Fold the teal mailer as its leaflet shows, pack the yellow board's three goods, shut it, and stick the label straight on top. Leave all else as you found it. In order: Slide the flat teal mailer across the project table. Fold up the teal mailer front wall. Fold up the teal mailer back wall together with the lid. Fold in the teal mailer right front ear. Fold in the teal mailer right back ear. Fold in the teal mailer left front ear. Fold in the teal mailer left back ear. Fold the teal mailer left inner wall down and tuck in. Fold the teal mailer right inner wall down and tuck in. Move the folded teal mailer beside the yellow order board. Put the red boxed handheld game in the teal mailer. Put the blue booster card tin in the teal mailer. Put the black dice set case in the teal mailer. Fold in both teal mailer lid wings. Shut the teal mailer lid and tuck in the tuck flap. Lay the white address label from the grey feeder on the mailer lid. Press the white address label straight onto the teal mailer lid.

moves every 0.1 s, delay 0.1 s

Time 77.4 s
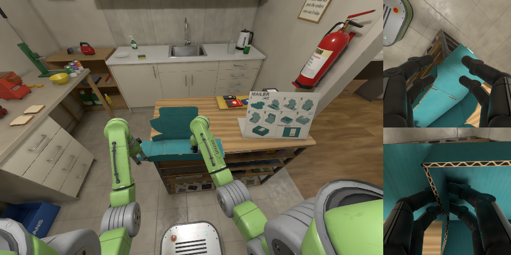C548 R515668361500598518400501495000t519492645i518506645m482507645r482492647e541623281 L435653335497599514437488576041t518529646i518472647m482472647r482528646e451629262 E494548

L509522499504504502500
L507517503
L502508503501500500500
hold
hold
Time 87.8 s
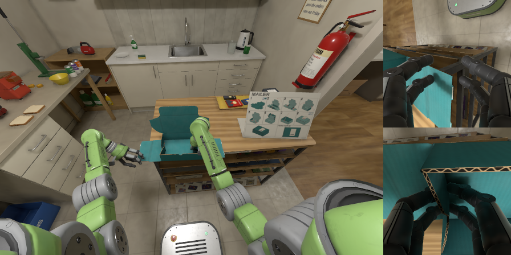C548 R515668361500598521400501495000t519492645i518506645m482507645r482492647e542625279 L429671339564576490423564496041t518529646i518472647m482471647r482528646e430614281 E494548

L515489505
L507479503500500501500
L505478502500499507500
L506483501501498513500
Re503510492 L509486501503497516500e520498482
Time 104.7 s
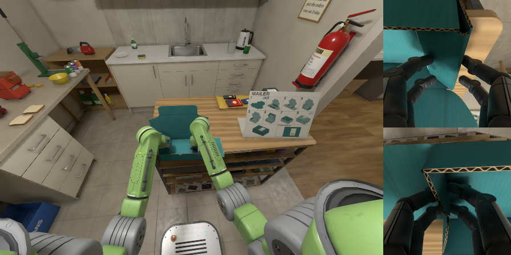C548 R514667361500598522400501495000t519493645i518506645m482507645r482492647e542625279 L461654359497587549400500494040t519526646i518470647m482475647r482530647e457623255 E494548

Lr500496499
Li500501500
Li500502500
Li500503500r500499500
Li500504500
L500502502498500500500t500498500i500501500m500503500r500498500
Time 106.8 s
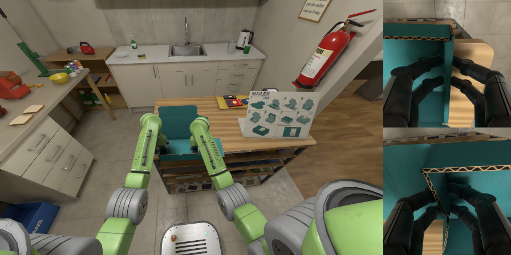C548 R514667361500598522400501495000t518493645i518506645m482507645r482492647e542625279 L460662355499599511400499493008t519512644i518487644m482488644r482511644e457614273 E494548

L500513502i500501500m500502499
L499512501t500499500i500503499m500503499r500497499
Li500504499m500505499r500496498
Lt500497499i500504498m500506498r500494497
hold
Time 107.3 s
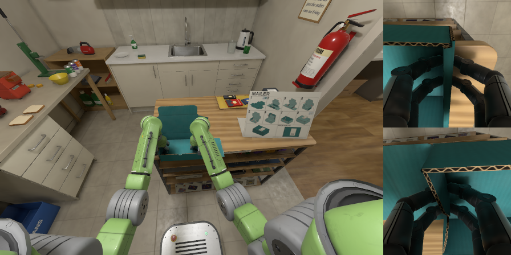C548 R514667361499598522400501495000t518493645i518506645m482507645r482492647e542625279 L459665355499599511400499493008t519512644i518488644m482489644r482511644e457615272 E494548

Lt500495499i500506499m500509498r500492498
R500501502500500500500 Li500506499
Lm500509497
Lt500497499i500506498
Lm500508497r500492497
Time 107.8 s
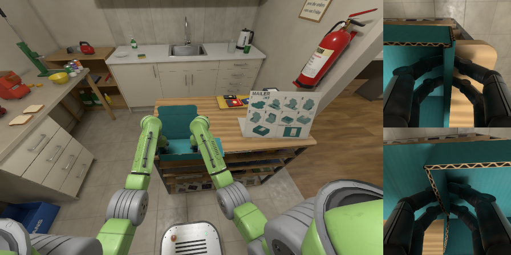C548 R514666361500598521400501495000t518493646i518507646m482507646r482492647e542625278 L459665354499599511400499493005t519511645i518489644m482490644r482511645e457615271 E494548

hold
hold
R500509496 L501501498
R500519493502500501500 L502500496499500499500
R500522492 L502500496i500505498
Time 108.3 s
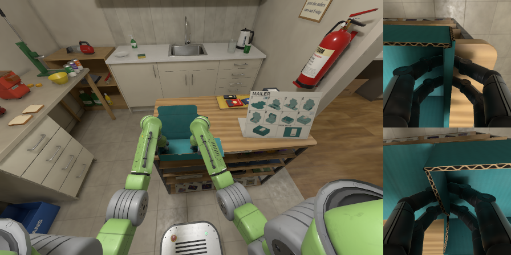C548 R514666361499597522400500495000t518493646i518507646m482507646r482492647e543626277 L460665354499599511400499493006t519511645i518489644m482490644r482511645e457615271 E494548

L502501498t500496498m500507497r500491496
R501522493 Lr500490496
hold
hold
L502504501m500506498
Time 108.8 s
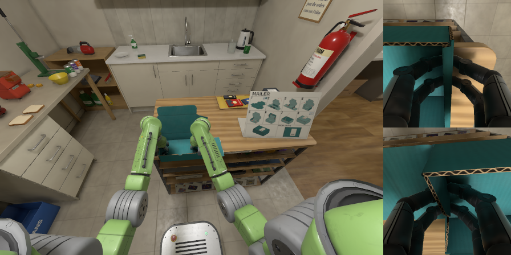C548 R514667361499597524400500495000t518493645i518507645m482507646r482492647e543626278 L460665353499599510400500493006t519511645i518490644m482491644r482512645e457615271 E494548

L502508501
L502509500r500491496
L502509500r500491497
hold
Li500504499
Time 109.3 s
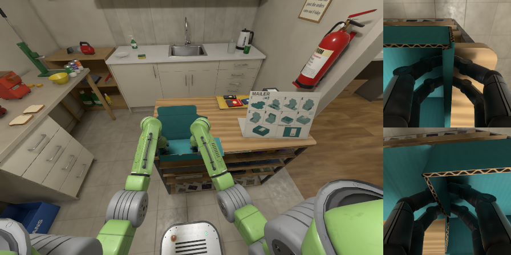C548 R514667361499597524400500495000t517493645i518507645m482507646r482492647e543626278 L460666354499599511400500493005t519511644i518490643m482491644r482512644e457616271 E494548

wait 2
L502500500t500497499i500503499m500504499r500493498
L502495500t500499500i500501500m500501500r500498500
L503495501t500501500i500499500m500499500r500501500
L504495501t500501500m500499500
L505495501t500501499i500498499m500498499r500501499
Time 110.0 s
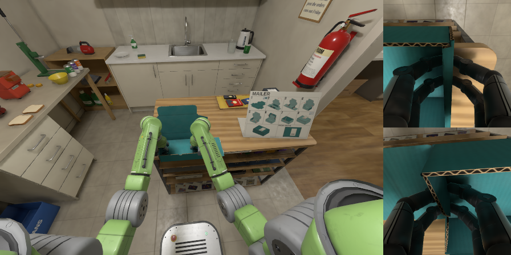C548 R514666361499597523400500495000t517493645i518507645m482507646r482492647e543626277 L460665353499599510400500493009t519513645i518488644m482490645r482514645e457615271 E494548

L505495501t500501499i500498499m500498499r500500499
L505495501t500506499i500492500m500490500r500505499
L505495501t500512500i500484502m500482501r500511500
L504495501t500513501i500482502m500484502r500512500
L504496501501500500500t500510501i500485502m500491501r500510500
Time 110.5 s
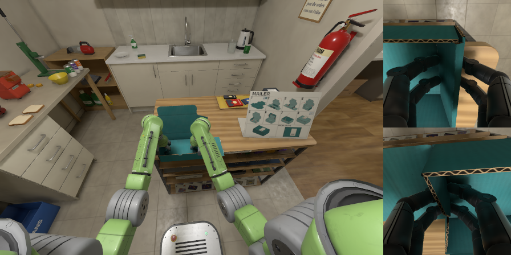C548 R514667361499597524400500495000t517493645i518507645m482507646r482492647e543626278 L462663353499599510400500493033t519525645i518476645m482476645r482525646e458614272 E494548

L502496500507500501500t500502501i500490501m500498501r500504501
L501496499514500501500r500499501
L501496499518500501500t500497500
L501495499519500501500i500501500
L500495500519500501500i500503501r500498500
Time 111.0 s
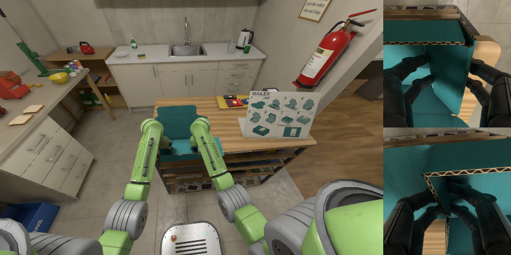C548 R514667361499597524400500495000t517493645i518507645m482507646r482492647e543626278 L463660354498595530400500493050t519529647i518463647m482471647r482531647e457620259 E494548

L501496500518500501500i500504500r500499499
L501496500518500501500i500501500
L501496500519500501500t500491498i500512497m500513497r500485496
L501496500519500501500t500482495i500524493m500525492r500473492
L501496500519500501500t500479493i500530491m500529489r500469489
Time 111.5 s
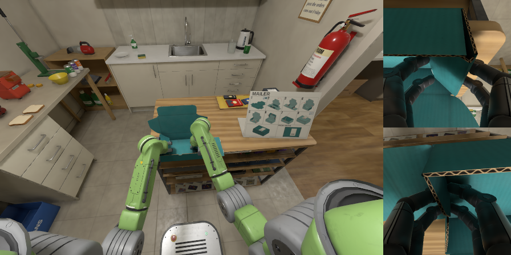C548 R514667361499597524400500495000t517493645i518507645m482507646r482492647e543626278 L463657355496580560400500493039t519526646i518470646m482478645r482526646e456628242 E494548

L503496500519500501500t500489497i500512497m500511496r500483495
L505496501519500501500t500492499i500499502m500500502r500488497
L506496501519501501500t500497501i500489505m500494504r500494499
L505498501517501501500t500498500i500492503m500496503r500497500
L504500502511500500500t500497498i500502499m500501499r500504501
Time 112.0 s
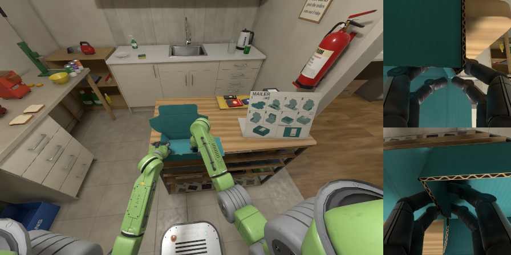C548 R514667361499597523400500495000t518493645i518506644m482507646r482492647e543626278 L463654355494556583400500493026t519522646i518479645m482492642r482512643e454632228 E494548

L501502503i500509496m500505497
L499503504t500496497i500508496m500503497r500504500
L498504504t499501500i500496502m500490505r500504502
L498503503t499488497i500512498m500505500r500485496
L497503503t500475490i500529487m500524488r500467484
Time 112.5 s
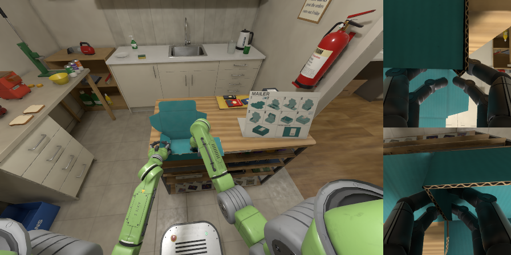C548 R514667360499597523400500495000t518493645i518506644m482507646r482493647e543626278 L462653355495550587400501493027t518524645i518480644m482490643r482518645e454632227 E494548

L497503504t500472487i500537479m500533479r500464478
L497503504t500473486i500536478m500528481r500472481
L497503503t500472485i500539475m500530478r500469478
L496503503
Lt500471485i500542473m500532477r500467477
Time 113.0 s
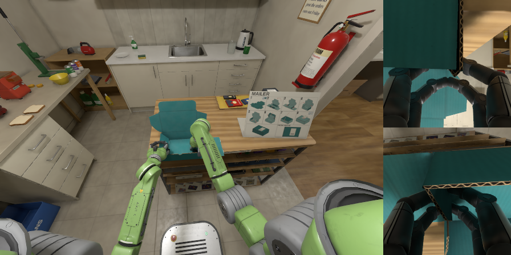C548 R514667360498597523400500495000t518493645i518506644m482507646r482493647e543626278 L461653356495550587400502494017t519517644i518484644m482497641r482506641e454632227 E494548

Li500542472
hold
hold
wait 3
L497504505492499502500t500478490i500536479m500526483r500472483
L497505507484499501500t500484493i500529485m500519489r500480489
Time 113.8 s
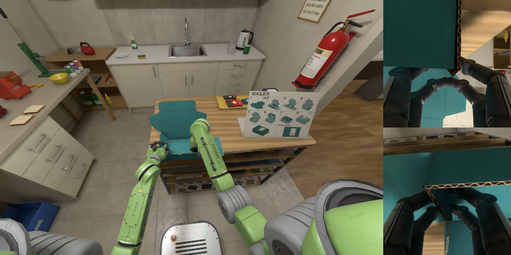C548 R514667360498597523400500495000t518493645i518506644m482507646r482493647e543626278 L460653356496550586400502494016t519516644i518484644m482497641r482506642e454632228 E494548

L497507508480500501500t500488496i500524489m500515493r500484493
L498509507479500501500t499491497i500521492m500512495r500488495
L498511507479500501500i500517494m500509496r500490496
L498513507479500501500t499492497i500515495m500508496r500492496
L498515506480500504500t500493497i500513495m500507497r500494497
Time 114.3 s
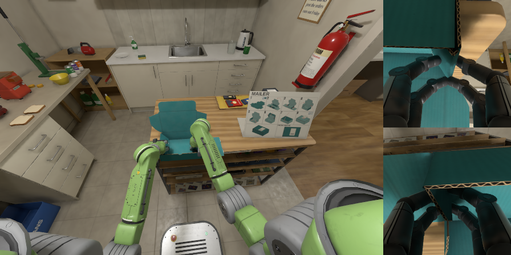C548 R514667361498597523400500495000t518493645i518506644m482507646r482493647e543626279 L460654358497576565400502493017t519516645i518483645m482495643r482506642e456627246 E494548

L499518505482500506500t500494498i500513496m500507497r500496500
L500520504487500509500t500495498i500512496m500507497r500498501
L500521503491500510500m500507497r500499503
L499522502494500507500m500507497r500500503
Lt499495498i500511497
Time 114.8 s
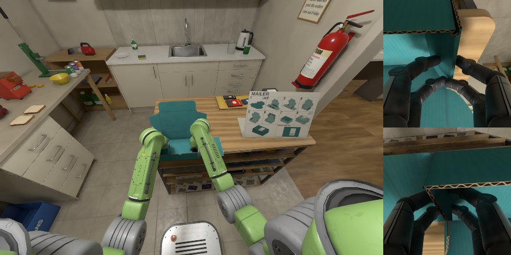C548 R514667361498597523400500495000t518493645i518506644m482507646r482493647e542626279 L460654359488585551401490493018t519517645i518483645m482493644r482504639e457623256 E494548

Lm500506497
Li500510497
Lr500500503
Lt500497499i500507499m500503499r500503504
L498520501496501500500i500508498m500504498
L499512501496501495500t500499500i500504500m500499500r500507505
L501504502496500490500t500504500i500496501m500489501r500515506
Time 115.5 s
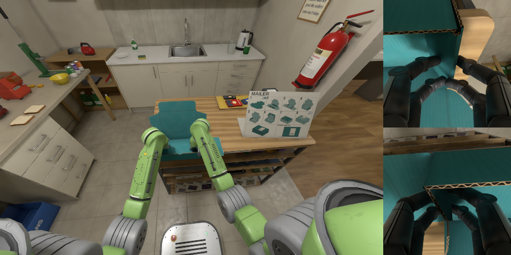C548 R514667361498597523400500495000t518493645i518506644m482507646r482493647e542626279 L461654359490586550401492493019t519518646i518483645m482492644r482504640e457623256 E494548

L501502502497500491500t500507501i500491502m500483502r500521507
Lt500506501i500490502m500484502r500523507
Lt500504500i500492501r500524506
Li500495500r500525506
Li500496500r500526506
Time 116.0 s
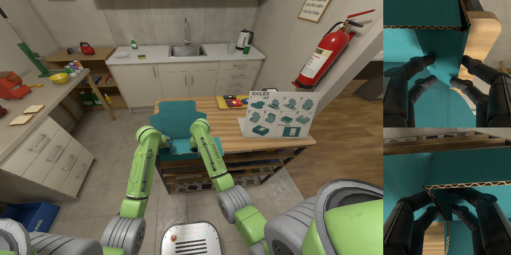C548 R514667360498597523400499495000t518493645i518506644m482507646r482493647e542626278 L462653358497587549400500494039t519528647i518473647m482475647r482514642e457622255 E494548

Li500498500r500528506
Lr500529506
Lt500498500r500531506
Lt500497499i500504499m500504499r500509504
L498507503t500493498i500511497m500509497r500491498
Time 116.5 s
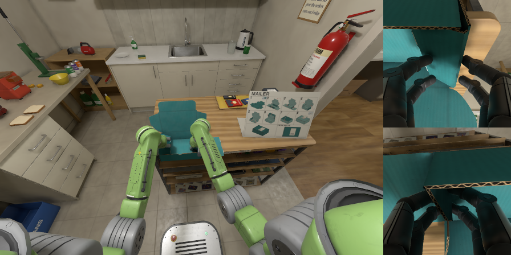C548 R514667360498597523400500495000t518493645i518506644m482507646r482493647e543626278 L461654358497587549400500494041t519527647i518470647m482475647r482537649e457622255 E494548

Li500510498m500509498r500478496
L500503503498500500500
L501507502492500500500t500499500m500502500
L501511500486500499500t500497500i500506499m500503500r500493499
L501515499482500499500
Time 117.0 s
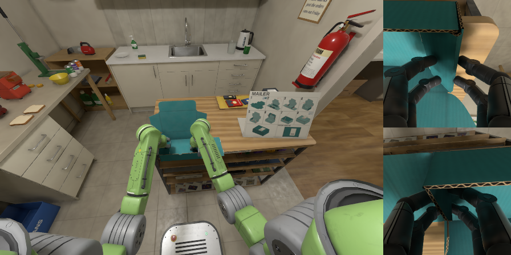C548 R514667360499597523400500495000t518493645i518506644m482507646r482493647e543626278 L461655357498591540400500493028t519522645i518477645m482484645r482519645e457620260 E494548

L502518498480501499500r500493499
L502517498480501499500t500498499i500507498m500503499r500491497
L501518497481501500500t500497499i500510498m500504499r500489497
L499516498487501500500t500496499m500508498r500487496
L498514498t500495498i500511497r500486495
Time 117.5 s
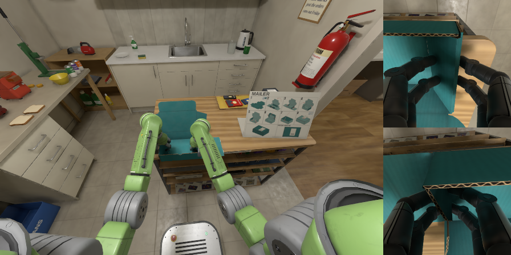C548 R514667360499597523400500495000t518493645i518506644m482507646r482493647e543626278 L462659355500599513400501493028t519521645i518477646m482482645r482521646e457612273 E494548

L497513498
L496513498t500495499r500486496
L495513498
L495513498t500499500i500506498m500505499r500492498
L495513498i500507499
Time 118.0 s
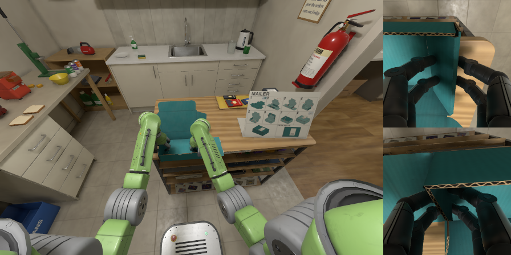C548 R514667360498597523400499495000t518493645i518506644m482507646r482493647e542626278 L461659355501599513400502493027t518519645i518476646m482480645r482519646e457612273 E494548

L496514498
L497520498
L497525498
L496525498
hold
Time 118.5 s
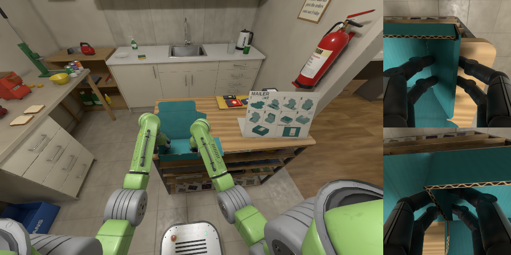C548 R514667361498597523400499495000t518493645i518506644m482507646r482493647e542626279 L461660355502599513400503493030t518520645i518473646m482477645r482519646e456613273 E494548

hold
hold
R501513502498498499500t501507498i500491498m500491496r500510495
R500507504496496499500t500502500i500497500m500497499r500503499
R500504505494497499500t500499500i500499500m500501500r500499500
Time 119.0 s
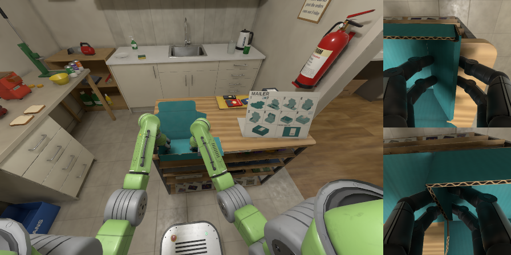C548 R514667360498598520400500492000t518493645i518507644m482507646r482493647e542625280 L461661355502599513400503494031t518520645i518473646m482476645r482519646e456613273 E494548

R500501506494499499500t500498500i500501500m500501500r500499500
R500495506494500499500t500497500i500501500m500502500r500498500
R500489506494500499500t500497500i500501499m500502500r500498500
R500486504495500499500t500494500i500506500m500507500r500493500
R500488502t501500501i500502502m500498500r500504500 L496515498498500503500
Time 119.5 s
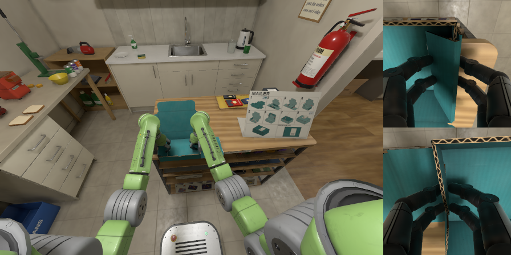C548 R514663361499600509400500491005t518489645i518510644m482511646r482489647e540619286 L460661354502599512400503494032t518520645i518472646m482476645r482520646e456613271 E494548

R499493501498500500500t501502501 L495513497498499503500
L495510495498498503500
Rt500505500i500496500m500496500r500505499 L495507495498498503500
Rt500505500i500496500m500501500r500501499 L497504496i500511498
Rt500505500i500496500 L498502496r500491498
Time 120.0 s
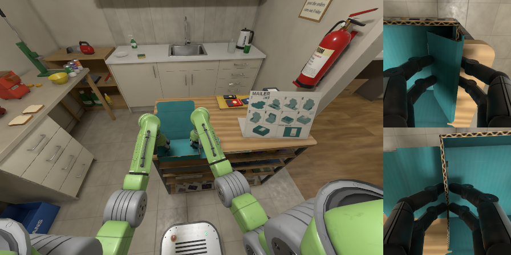C548 R514661361499600507400500491001t519493647i518510647m482509647r482493647e540618286 L460661353500599511400501491032t518521645i518473646m482476646r482521646e457613270 E494548

Rt500501499i500498499m500496498r500504498 L499501497t500497499i500511498m500511498r500490497
R500500499t500504497i500492496m500490496r500510496 Lt500496498i500512497m500511497r500488496
R500501499t500507496i500488494m500485494r500514494 L500500498t500495499i500513497m500512497r500486496
R500505500t500509496i500487494m500485494r500514494 Lt500494498m500513496r500485495
R499510499t500508496i500488495m500486494
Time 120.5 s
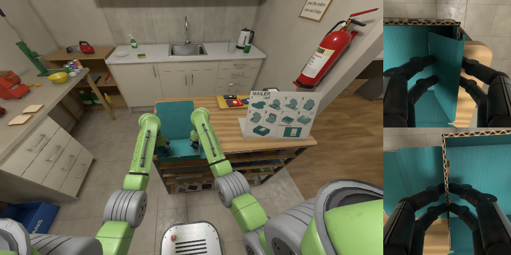C548 R515662361499600508400500491000t519494646i518508646m482508646r482494646e541618285 L460661352499599510400500491030t518521646i518475646m482478646r482521646e457612270 E494548

R499515499 Lm500512497
R499519499m500487495
R500522498
R500523497
R500524496
